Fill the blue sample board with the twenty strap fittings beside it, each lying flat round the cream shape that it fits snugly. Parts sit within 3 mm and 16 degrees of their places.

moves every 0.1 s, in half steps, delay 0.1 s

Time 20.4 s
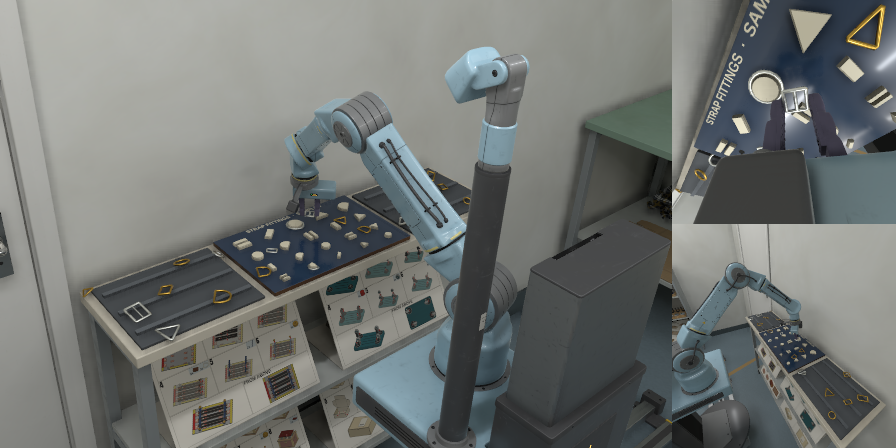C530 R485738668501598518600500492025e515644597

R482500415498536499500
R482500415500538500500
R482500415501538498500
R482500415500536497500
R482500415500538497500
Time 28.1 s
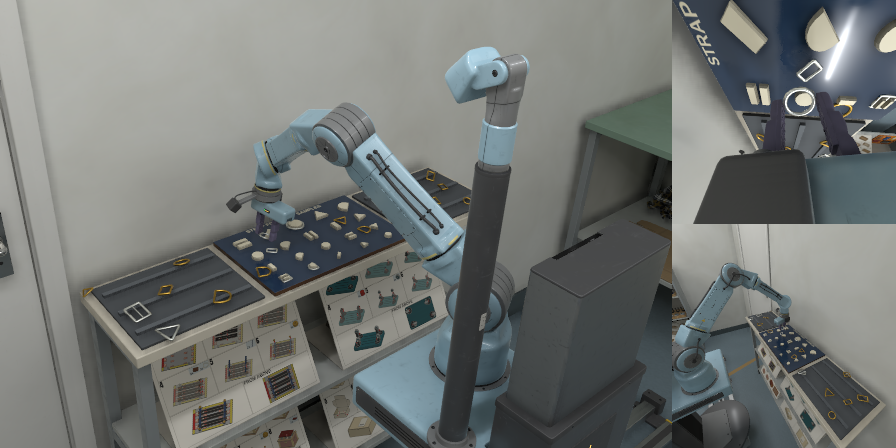C530 R460737644485599496580510440033e507646587

R611504516522484477500
R610510518521486478500
R592518514517488480500
R575522510514490483500
R550522508510494488500
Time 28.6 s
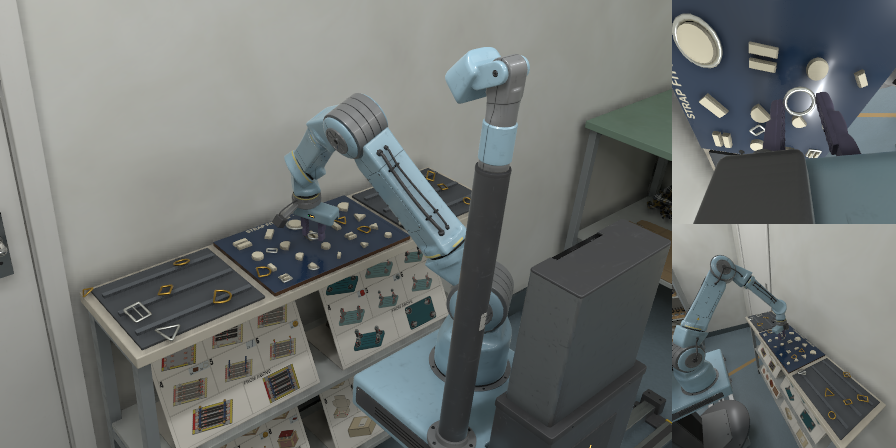C530 R491740648505599515589502454033e512639581

R525518505505496494500
R507512501
R503506500
hold
hold
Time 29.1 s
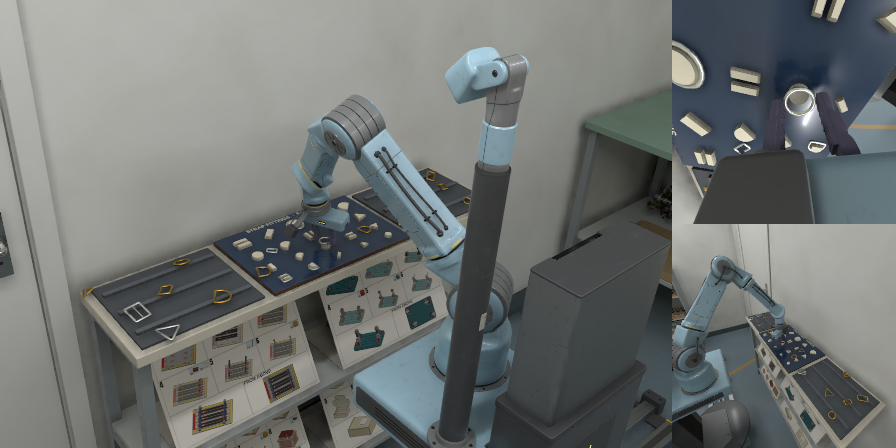C530 R496743649509598519590500456033e511640581

hold
R502504501498500499500
R502508501497500500500
R502512501
R502512501
R500510500
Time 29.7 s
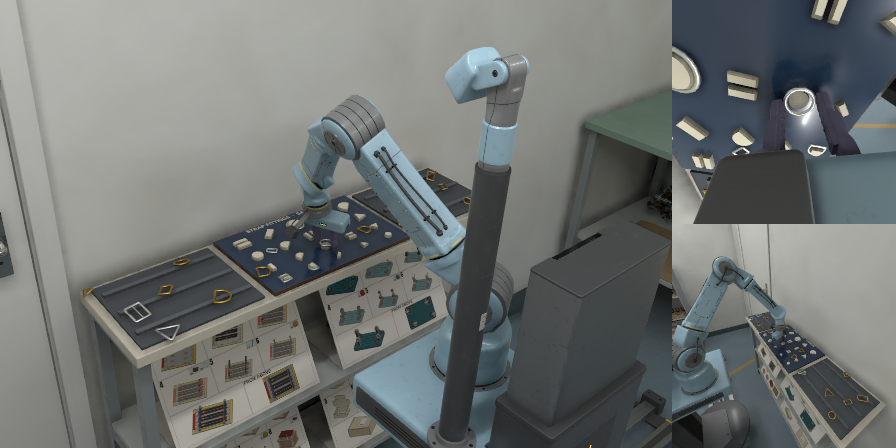C530 R496745649509598518590500456033e511641583

R500508500
R500508500
R500506500
hold
hold
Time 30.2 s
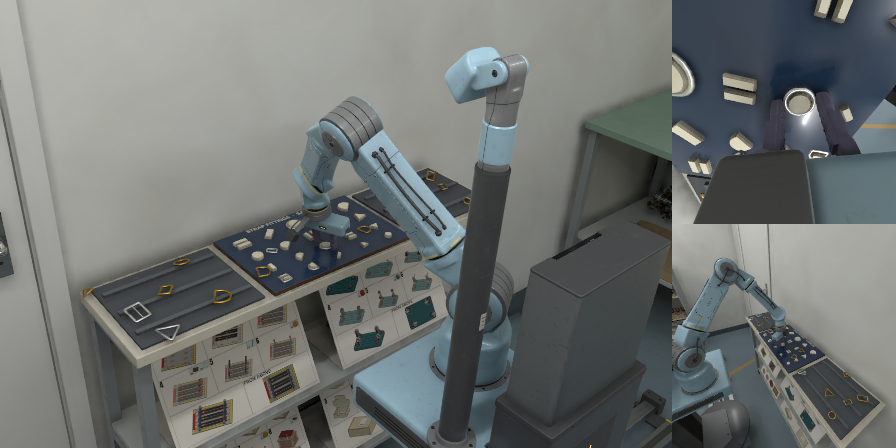C530 R496747649509598518590500456033e510642584

R500500500500500500510
R500500500500500500506
hold
hold
hold
R499492502
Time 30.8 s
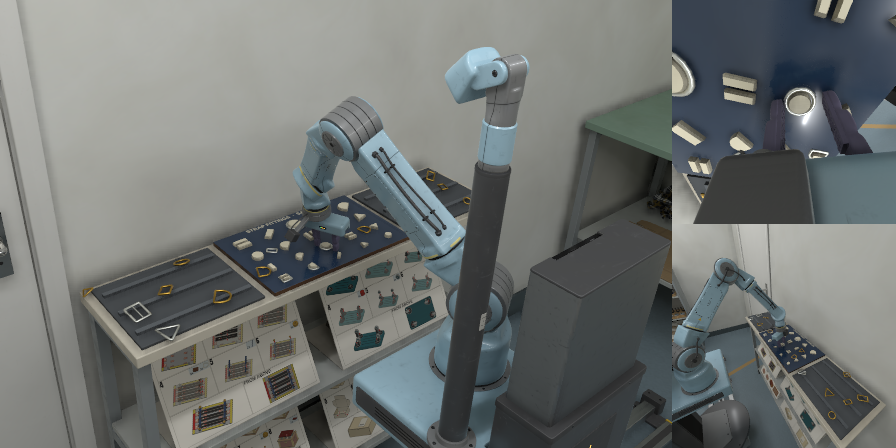C530 R496747649509598518590500456039e510642584

R496480502
R493470499500498500500
R485464496497496500494
R466466490494488501500
R447474485492480501500
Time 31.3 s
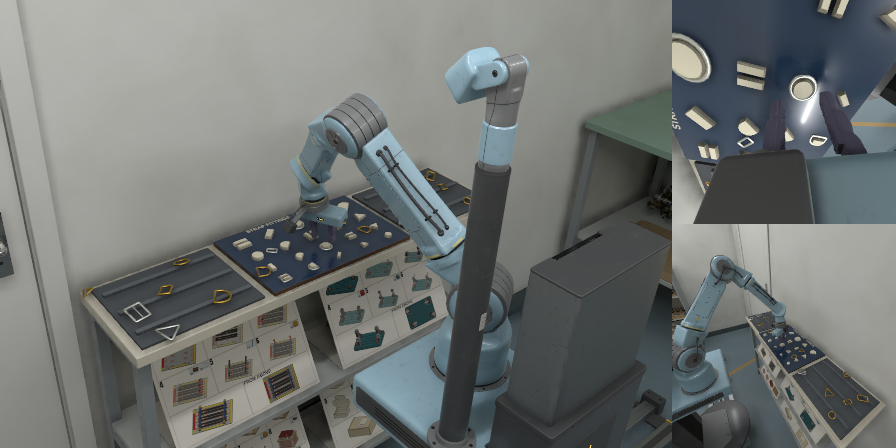C530 R494740649508598517591499459033e512639582

R427486479490472502500
R417496475489468504500
R412506474489466504500
R415512477489468504500
R431516480492474504500
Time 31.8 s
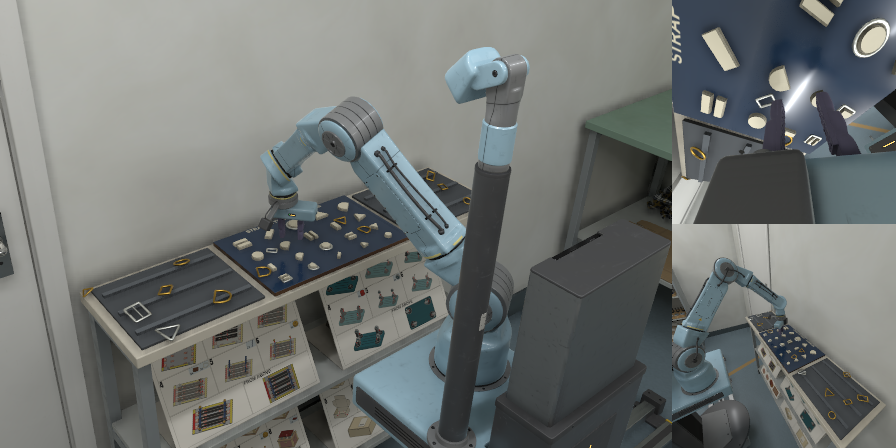C530 R473738643502600509599499485033e510641582

R450518485495480503500
R471516491496488505500
R487512497497494503500
R497506497
R498502499
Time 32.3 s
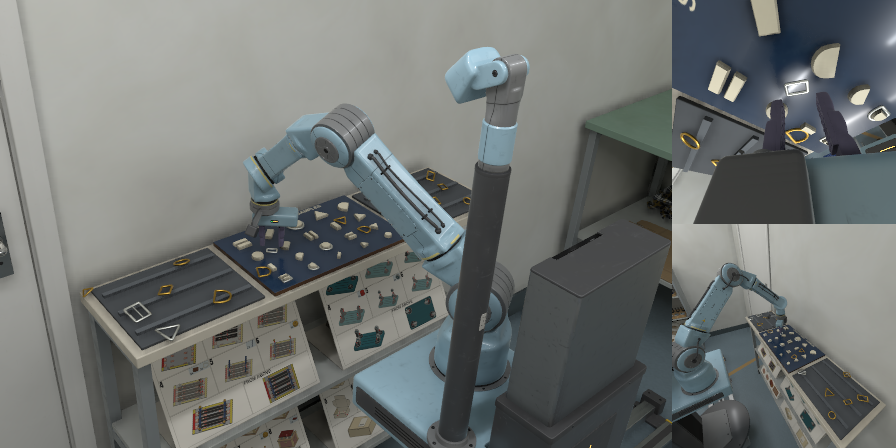C530 R463742640499600505600501499033e507646585

hold
hold
R500508500497502497500
R500518500493502496500
R499522502
R500518503
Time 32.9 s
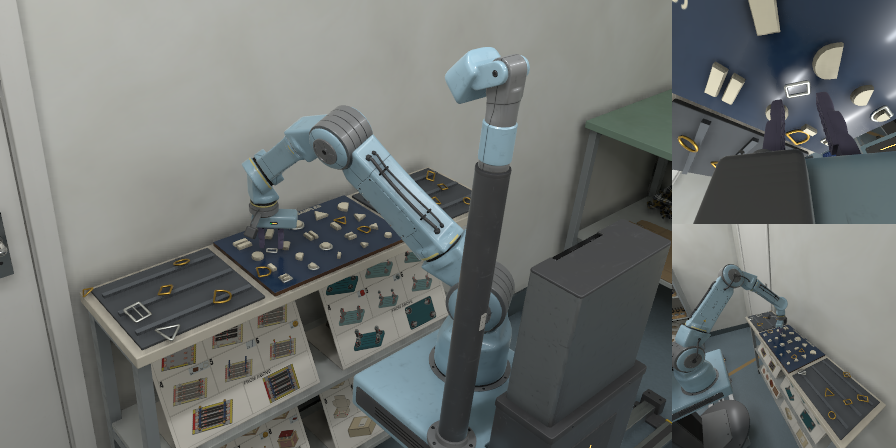C530 R463744639500600503600500498033e505648587

R500512500
R500510500
R503506500
hold
R503500500
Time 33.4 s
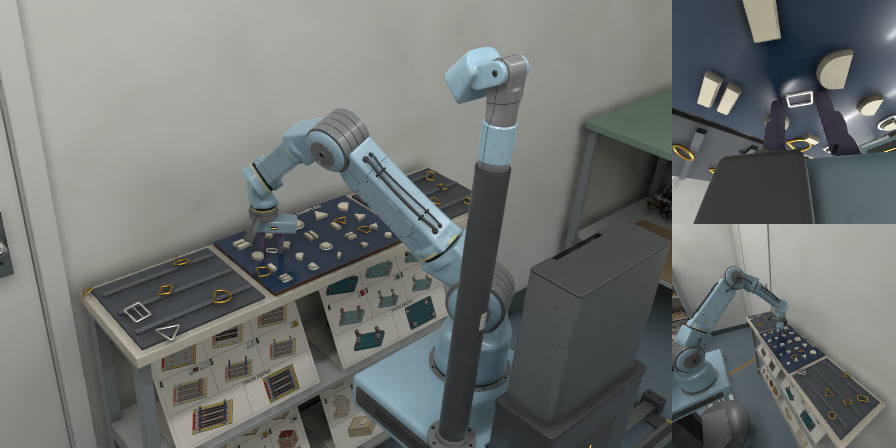C530 R463747640501600501600499498033e505649588

R503500500498500499500
R500500500498500499486
hold
hold
hold
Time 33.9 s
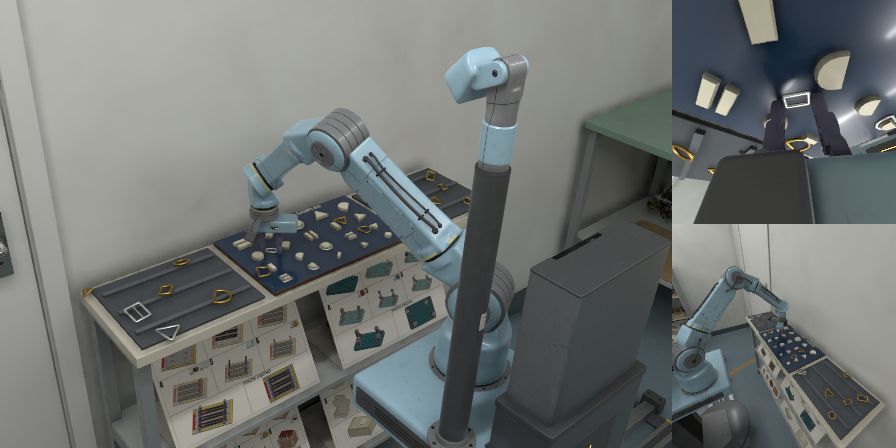C530 R463747640501600501600499498028e505650588

R500496500
R500488500
R503476500
R504464498500496500500
R510462498500490500500
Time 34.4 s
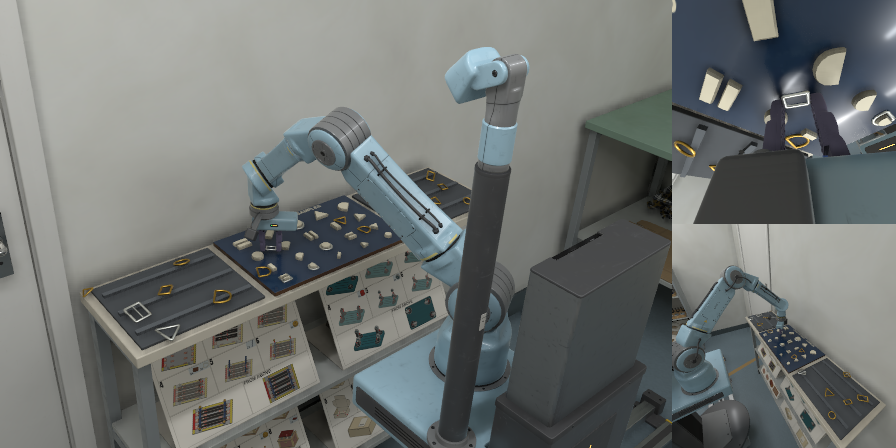C530 R464746640501600501600499498027e506648587

R517468498500482500500
R524480496500476500500
R532490493500468500500
R538498492500464500500
R539500493500462500500
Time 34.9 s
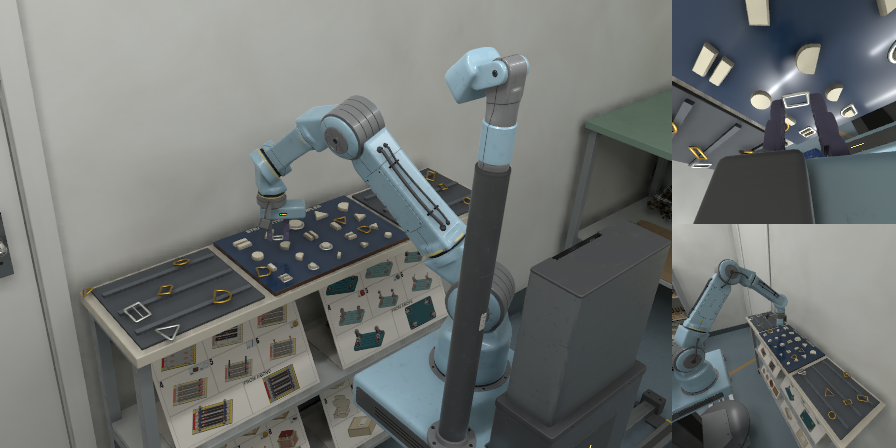C530 R468738639501600501599499514027e512641587

R539500493498462499500
R539498493498462499500
R539498493500462500500
R539500493500462500500
R542500493500462500500
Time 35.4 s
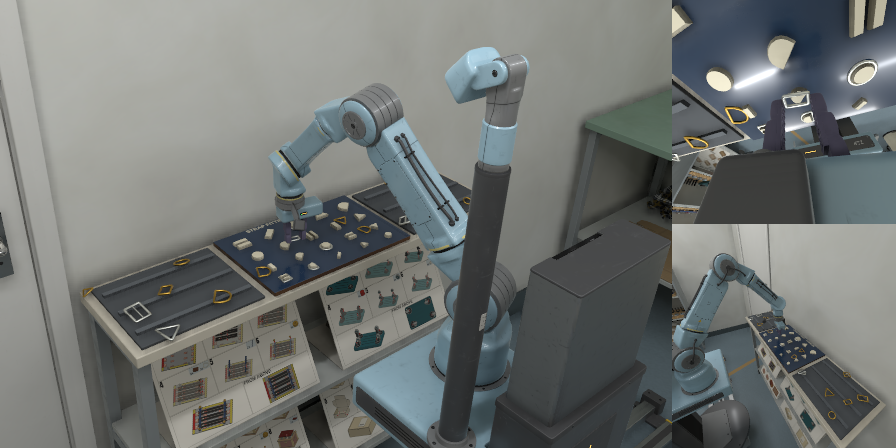C530 R479738637501600501588499548027e520636588

R541500495500464500500
R541500495500462500500
R539500493498462499500
R542500493498462499500
R541498495500464500500
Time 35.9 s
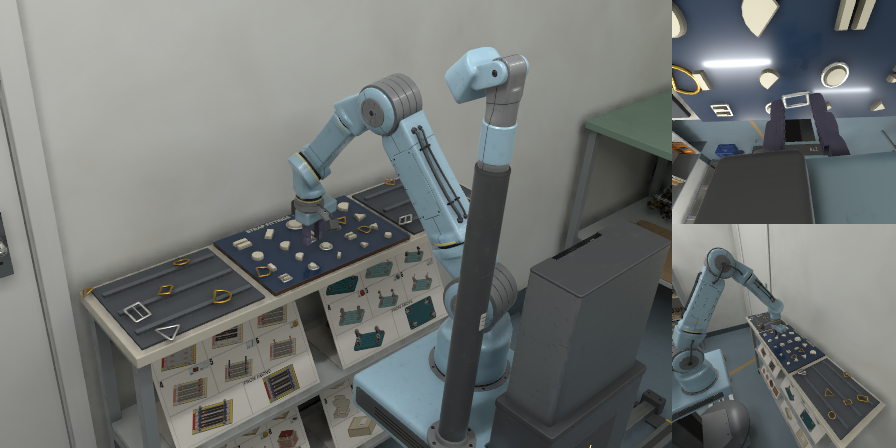C530 R491738635501600501562499578027e529631590

R542500496500462500500
R542500496500462500500
R539504496500464500500
R539508496500464500500
R535516498499468502500
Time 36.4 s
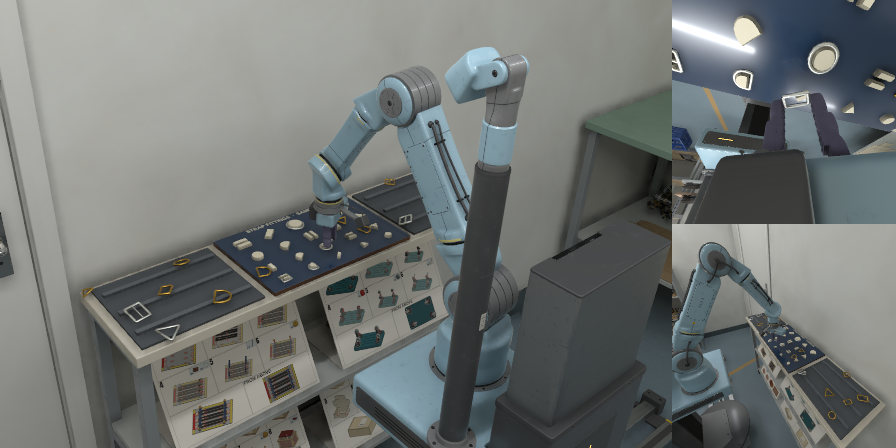C530 R502738634501600501531499595027e538627592

R528522497499476502500
R518524497500484500500
R510520498
R504510501500498500500
R502504501
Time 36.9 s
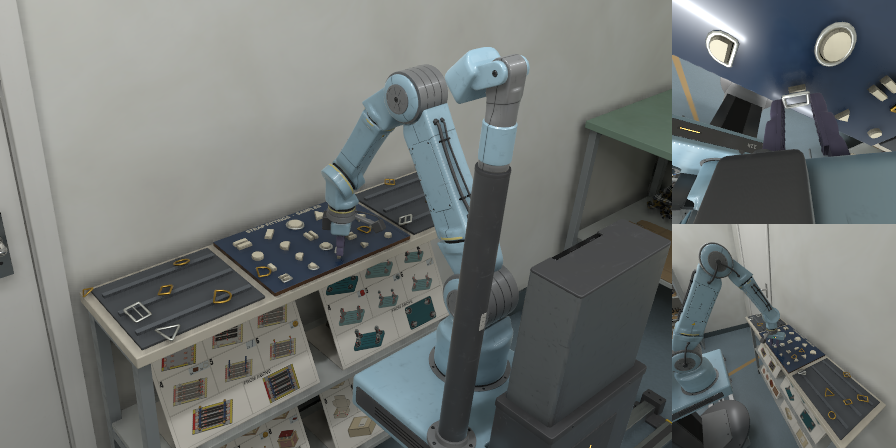C530 R509743633500600501511499599027e541628595

hold
hold
hold
R499504502500498500500
R500508503
R500510503
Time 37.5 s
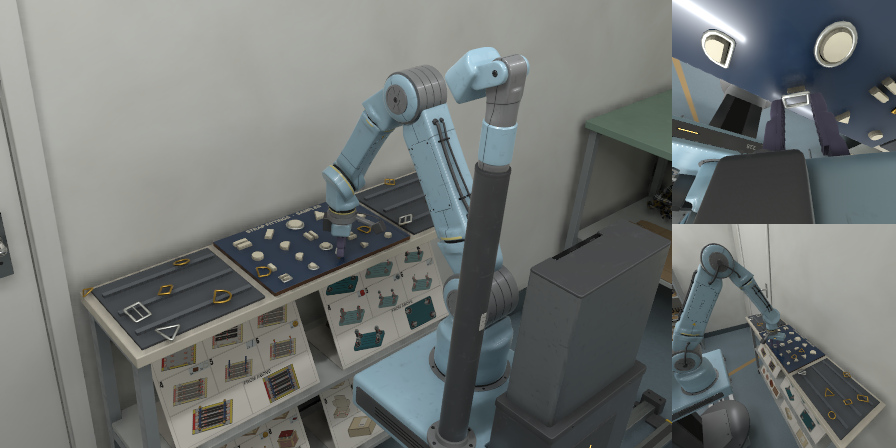C530 R509744633500600501511499599027e540628596

R500510500
R500510500
R500510500
R500508500
hold
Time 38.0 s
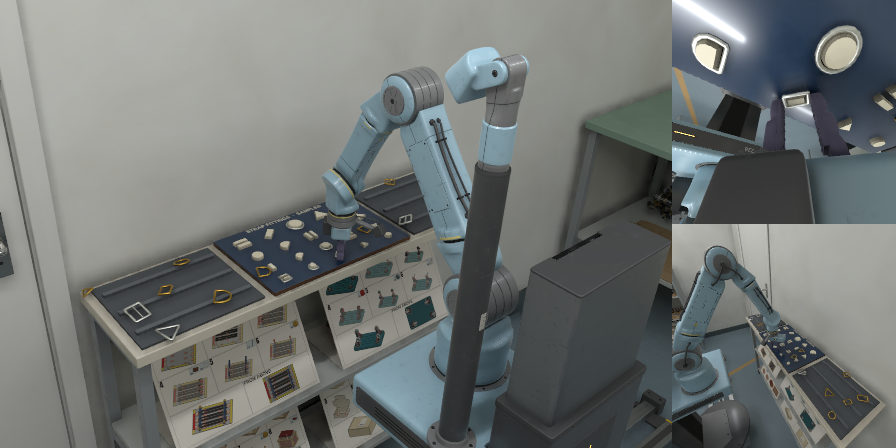C530 R509747634500600501510499600027e539630598

R500502500
hold
hold
R500500500500500497510
R500500500500500497506
R500500500500500500500
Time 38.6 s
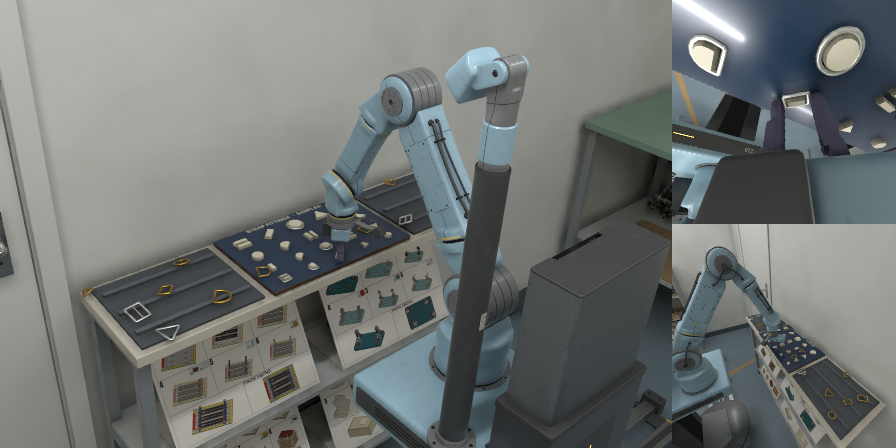C530 R509748634501600501510499600030e539630598

hold
hold
R498492499
R500480497e503490484
R504468501
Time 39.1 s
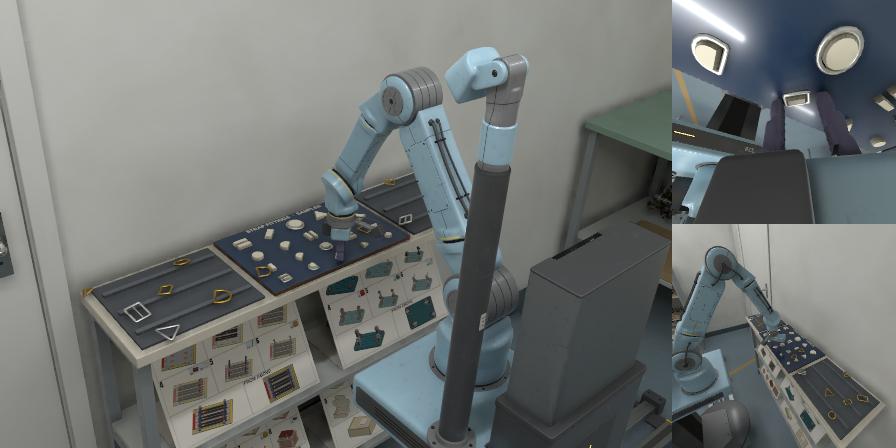C530 R509746634501600501510499600033e539630597

R510462510500500497513
R525466526499500494500
R538472542499500492500
R555486556497500487500
R563496568497500485500
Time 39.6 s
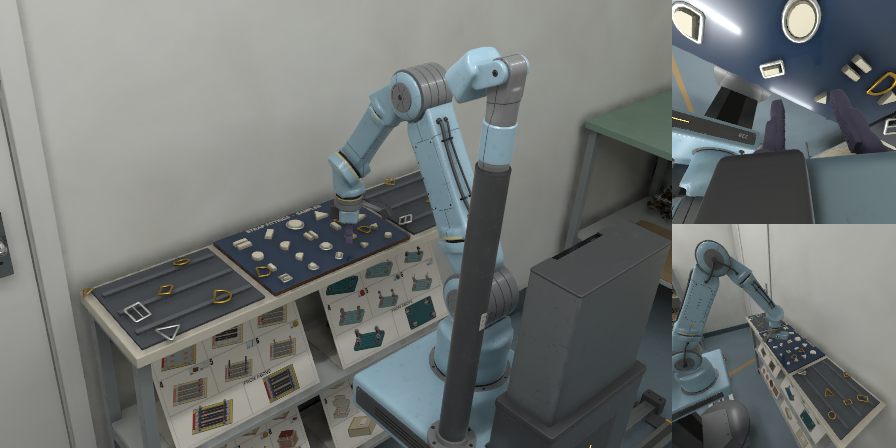C530 R514738639504600500510499599046e543626595

R570502573498502483500
R573500575498502483500
R571500574498500483500
R571502574498500483500
R570506573498502483500
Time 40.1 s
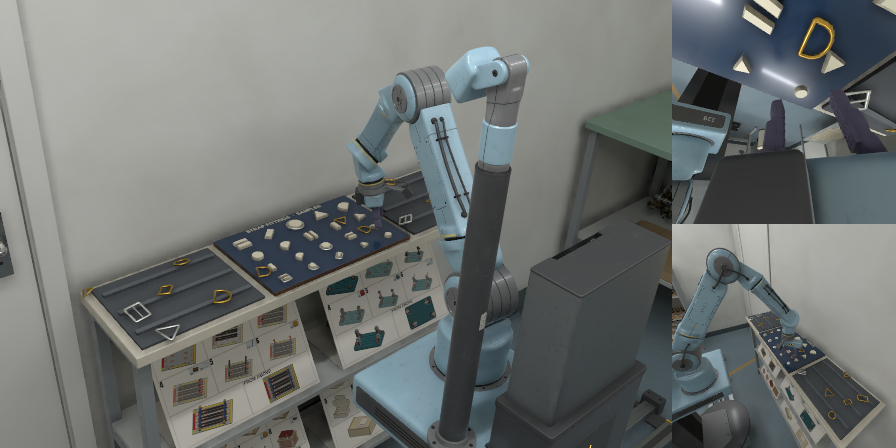C530 R535738660521598498511500599046e545631605

R566510567499502486500
R554514554499500489500
R539516540500500490500
R522514523
R510510510500500497500
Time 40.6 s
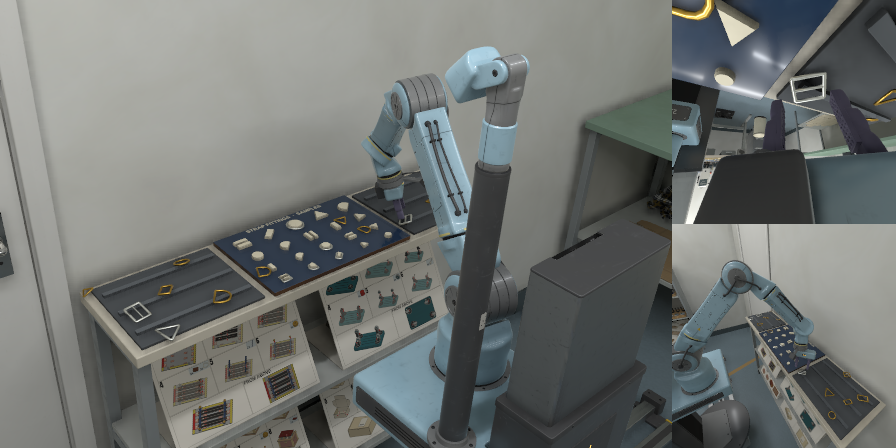C530 R549741675532595496512500599046e545639616

hold
hold
hold
R500500500
R500502500
R503508500
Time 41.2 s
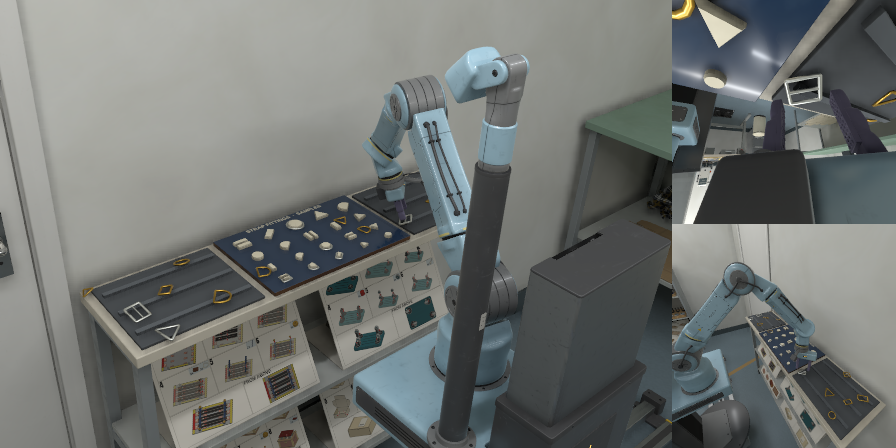C530 R550742676533594496512500599046e545641617

R508514499501498498500
R508518499
R506516499
R506512499
R504508501
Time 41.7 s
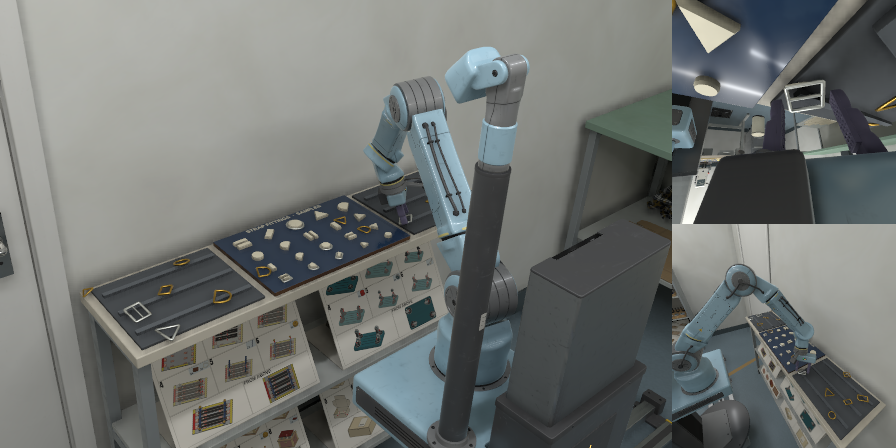C530 R551745676533594497511499599046e545642619

hold
R500502503
R502500501500500500485
hold
R500500500
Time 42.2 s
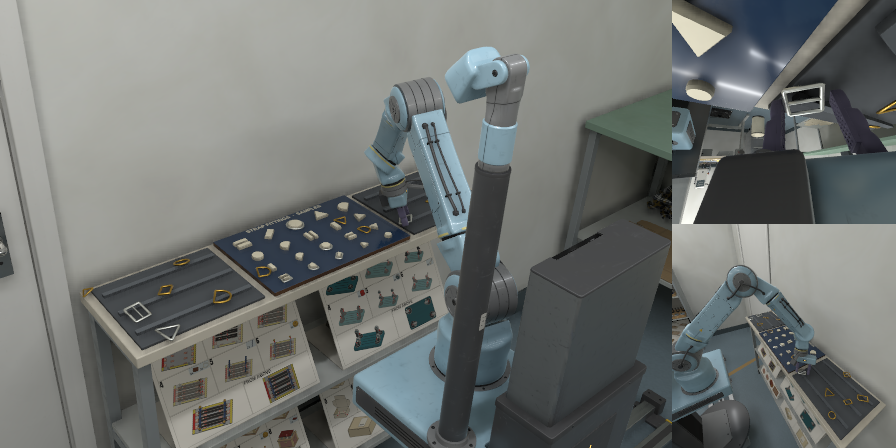C530 R552746676533594497511499599044e545643619

hold
hold
R500492500
R498482499
R494472498
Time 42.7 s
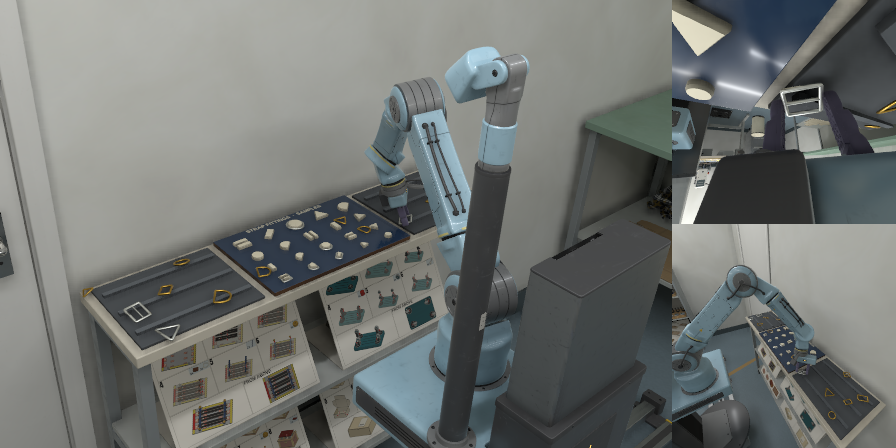C530 R552746676533594497511499599039e545642619

R487466497499496502500
R470468489496488507500
R453476482494482511500
R437486476491476514500
R422494472492470516500
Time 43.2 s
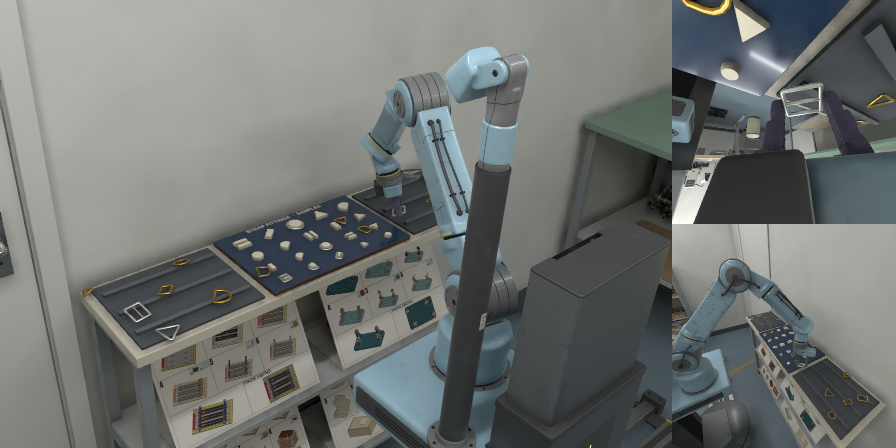C530 R547739674530595498505501600039e546638615

R417498468493468518500
R416500467493468518500e490494487
R417500468493468518500
R416500470493468518500
R418500471495468519500
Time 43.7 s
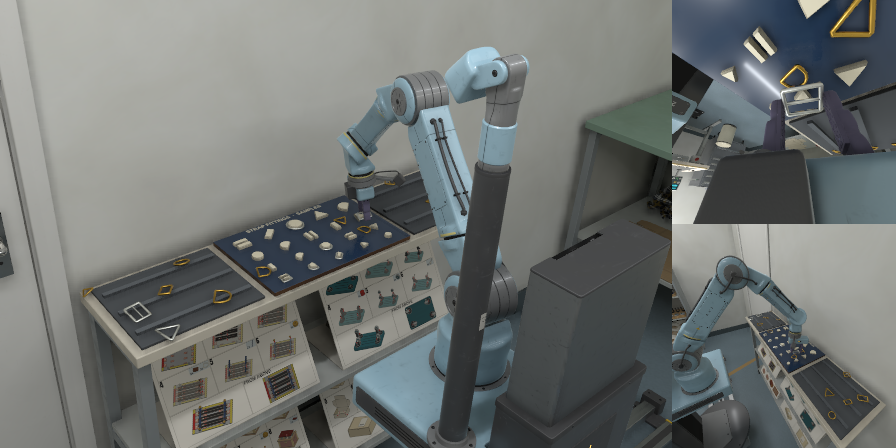C530 R526737666517599497476507597039e545636611

R418502471498468519500
R420508471499468517500
R422514472499470517500
R437520479499476514500
R453524485500482510500
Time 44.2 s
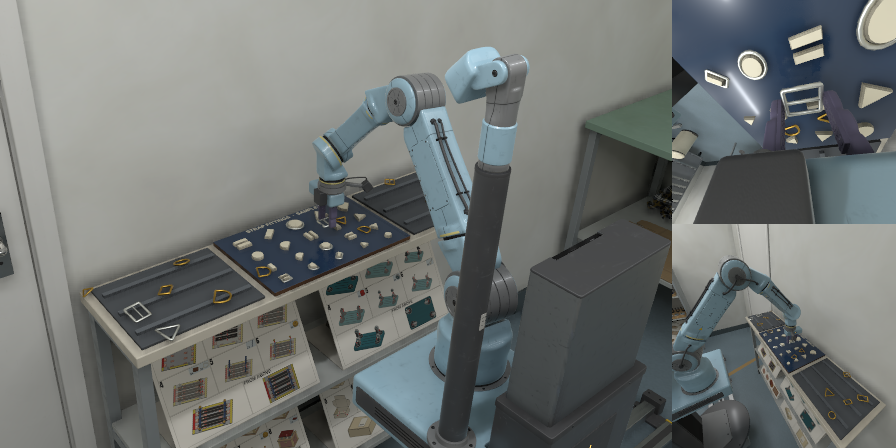C530 R501739657500600496444503583039e542637611

R474522491501490506500
R488516495500496503500
hold
R500502500
hold
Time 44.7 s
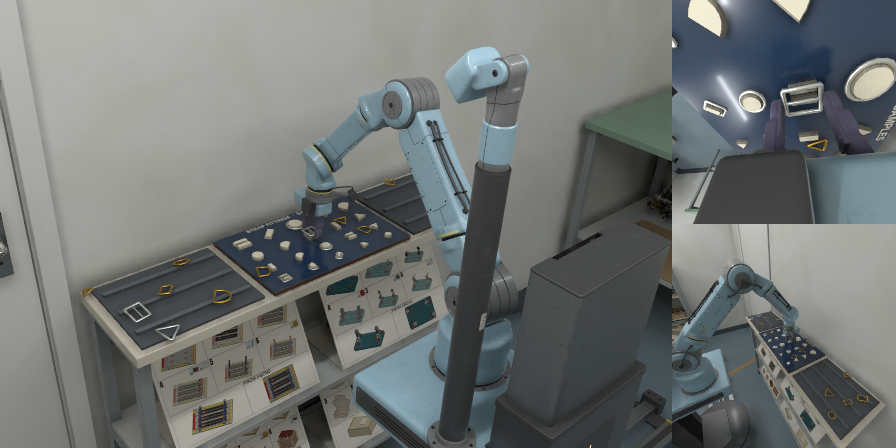C530 R494744655495600496437500577039e540640614

hold
R500504503502500501500
R499508504503498500500
R500510503
R499510502
R500510500
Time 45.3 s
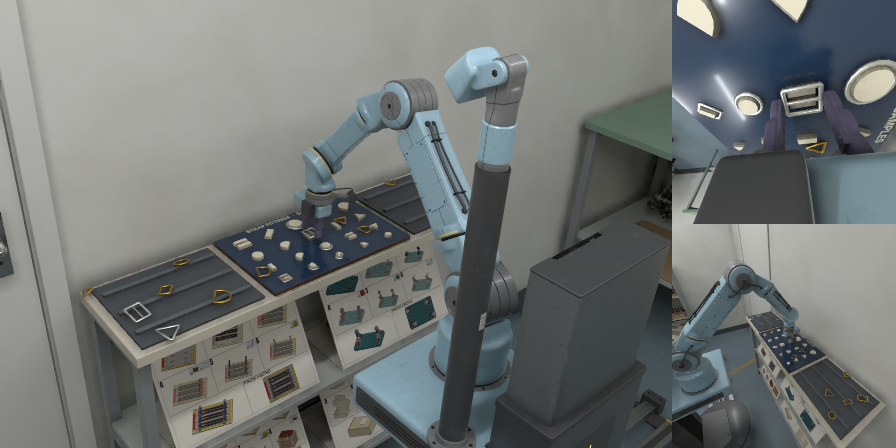C530 R494745656495600497436499577039e540640614

R500510500
R500508500
R500504500
R500502500
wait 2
R500500500500500500510
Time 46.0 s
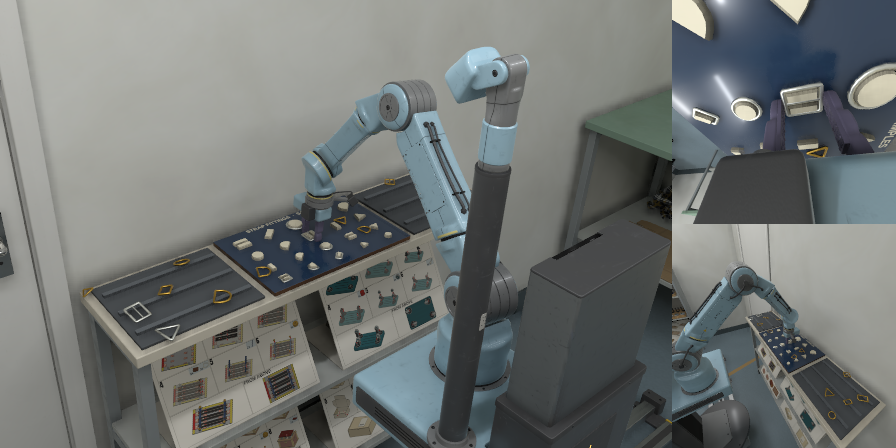C530 R494747656495600497436499577039e539641615

R500500500500500500506
hold
hold
R501496498
R501486498
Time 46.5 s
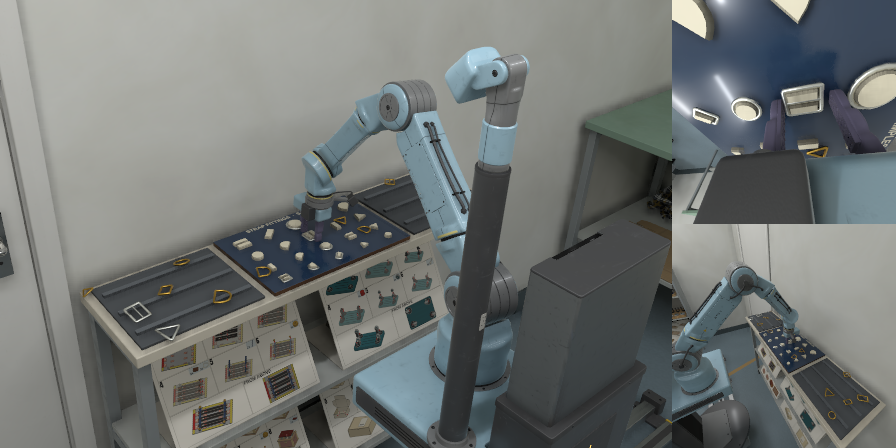C530 R494747656495600497436499577045e539641615

R498474496
R494466492500502500500
R481464485498504499508
R463468472496508499500
R445478457496512499500
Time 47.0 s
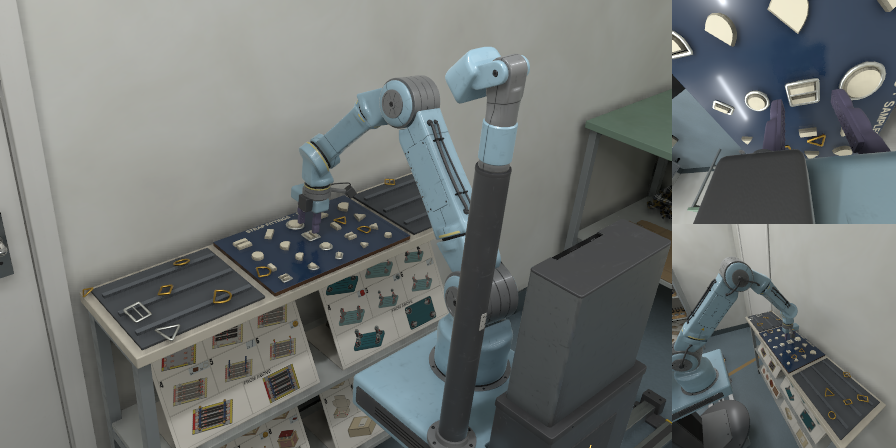C530 R491740653496600497438500578052e540638611

R431490446494516498500
R422496438495516496500
R420500437495516496500
R421500435494518498500
R419500438494518498500
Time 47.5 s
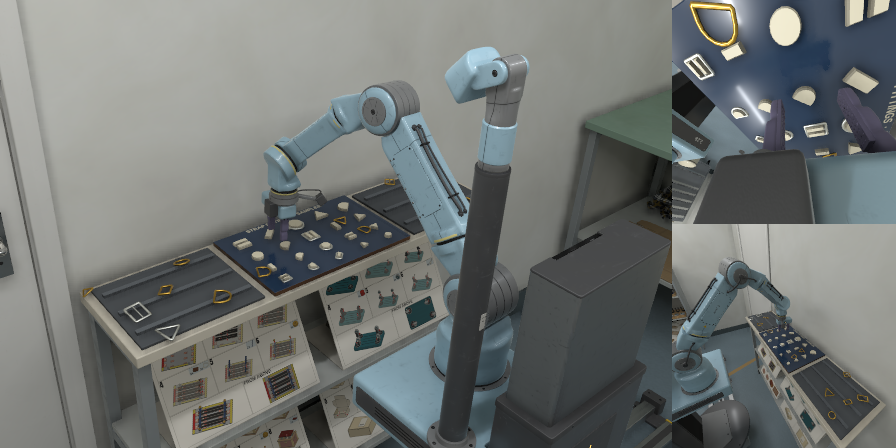C530 R472737637497600492450505587053e529639604

R419498438495518496500
R420500437495518496500
R418500435494518498500e444524467
R417500437493516496500
R417498437494516495500
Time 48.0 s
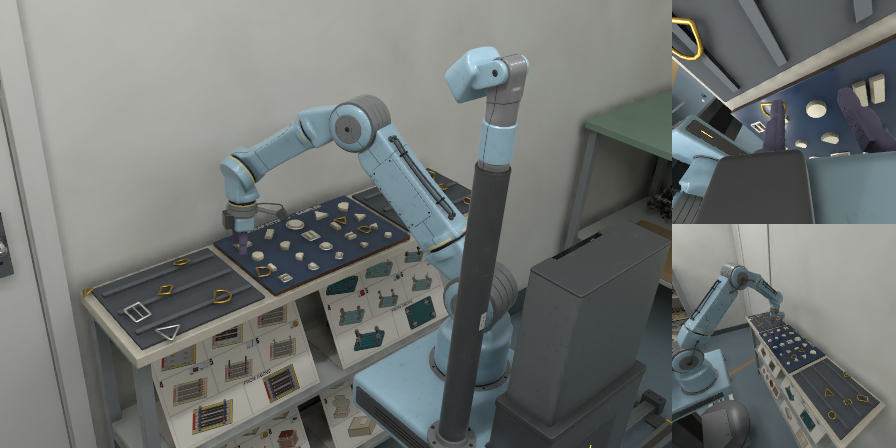C530 R450737620498599488466511593053e515644597

R419500438495518496500
R418498435495518496500
R417498437495518496500
R419502438495516496500
R422506441495516496500
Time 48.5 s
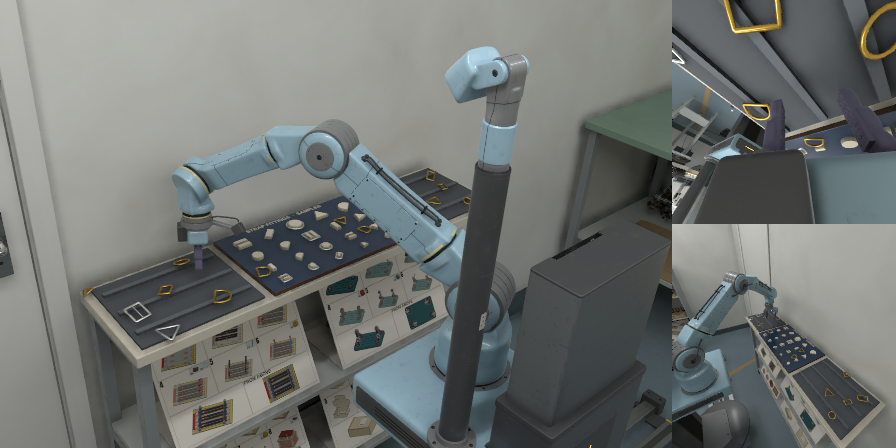C530 R427737603500599483483517597053e500655588

R432510447495514496500
R446514458495512496500
R465514474
R482512488500504500500
R493506496500502500500
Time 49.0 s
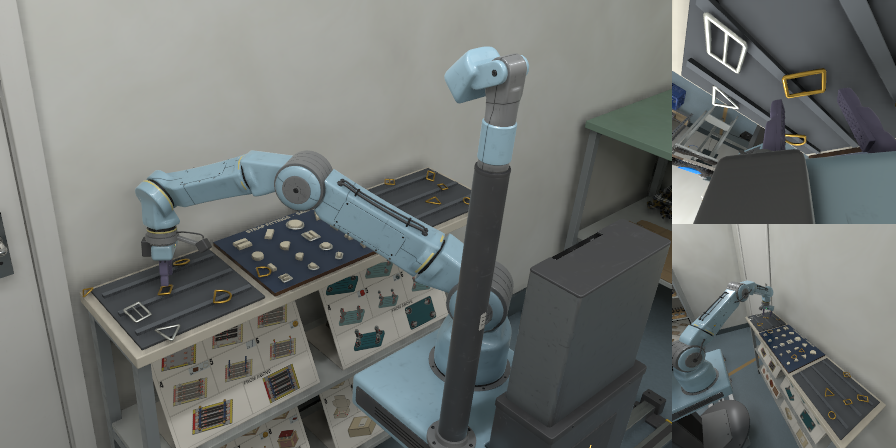C530 R413739592501598480493520598053e489669582

hold
hold
hold
R501508498
R504518495
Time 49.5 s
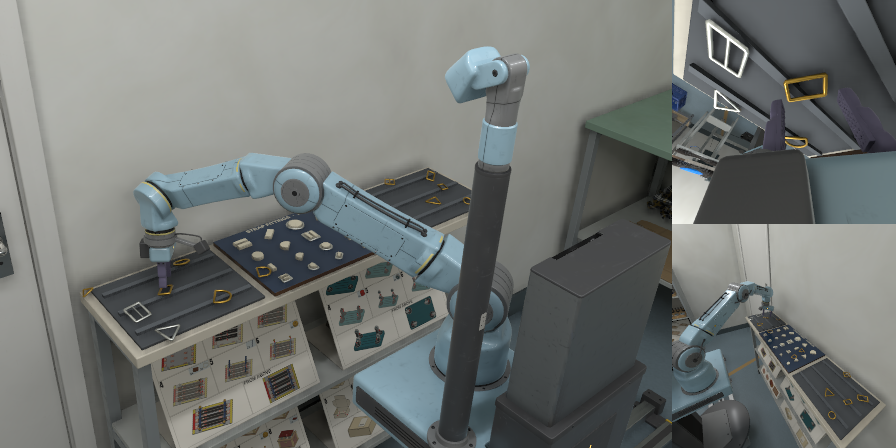C530 R412740591501598480494520598053e488670582

R505522494
R504518495
R503514497
R501510498
R500504500
